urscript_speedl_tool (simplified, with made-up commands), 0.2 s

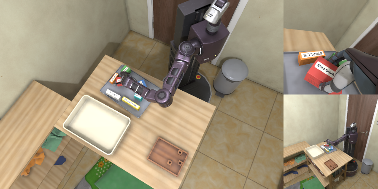R -227 1283 642, -21 98 1, -13 -4 99, 50, tips 13 8 105, 20 70 106, 6 70 105, -8 33 52, -17 33 47. Base. Camera 2148, -6 92 38, 100 7 0

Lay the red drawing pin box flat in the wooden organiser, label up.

speedl(in_tool([0.008, -0.068, -0.168, 0.04, 0.00, -0.17]), a=5)
rq_move(146)
set_thumb([0.000, 0.000, 0.000])
set_index([0.000, 0.000, 0.000])
set_middle([0.000, 0.000, 0.000])
set_ring([0.001, -0.001, -0.007])
set_little([-0.003, 0.000, -0.006])
set_base([0.000, 0.000, 0.00])
